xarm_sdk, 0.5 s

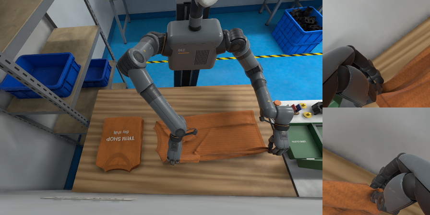R 644 -107 122, 13 -3 -99, 97 -22 13, 0, tips 16 44 121, 24 57 124, 6 57 125, -13 51 121. L 583 423 78, 23 -1 -97, -97 -1 -23, 0, tips 18 -45 120, 24 -58 125, 6 -57 124, -13 -51 121. Base. Camera 782 -119 957, -48 -8 -87, -2 100 -8
right.set_servo_cartesian([643.7, -107.2, 122.5, 172.6, -0.1, 77.1])
right.set_gripper_position(0)
right.move_thumb(15.8, 43.6, 120.8)
right.move_index(24.4, 57.3, 124.3)
right.move_middle(5.6, 57.5, 124.8)
right.move_ring(-12.9, 50.6, 121.3)
left.set_servo_cartesian([583.4, 422.9, 78.3, -166.7, -0.7, -89.8])
left.set_gripper_position(0)
left.move_thumb(17.5, -44.8, 120.3)
left.move_index(24.5, -58.1, 125.0)
left.move_middle(5.6, -57.1, 124.2)
left.move_ring(-12.9, -50.8, 121.2)
base.move(0.0, 0.0, 0.0)

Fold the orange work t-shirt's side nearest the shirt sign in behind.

right.set_servo_cartesian([679.5, -113.4, 83.2, 175.8, -0.1, 75.1])
right.move_thumb(22.8, 75.6, 101.8)
right.move_index(22.5, 34.7, 113.1)
right.move_middle(5.6, 43.4, 117.7)
right.move_ring(-13.0, 50.5, 121.3)
left.set_servo_cartesian([593.1, 422.2, 75.4, -168.2, -0.8, -89.8])
left.move_thumb(22.2, -74.0, 102.9)
left.move_index(22.6, -32.9, 112.8)
left.move_middle(5.6, -45.5, 118.5)
left.move_ring(-13.0, -50.7, 121.2)
base.move(-0.1, 0.0, 0.0)
